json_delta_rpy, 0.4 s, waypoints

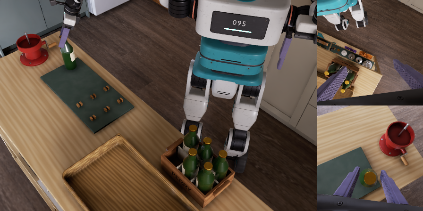R 115 -778 174, 15 -40 -91, -93 -37 0, 58. L 389 207 460, 0 0 -100, 0 100 0, 128. Base. Camera 1216 -39 1140, -64 -16 -75, -24 97 0

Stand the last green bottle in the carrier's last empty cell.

{"right": {"position": {"x": 0.0, "y": 0.1, "z": 0.1}, "grip": 0.14}, "left": {"position": {"x": 0.0, "y": -0.1, "z": 0.2}}}
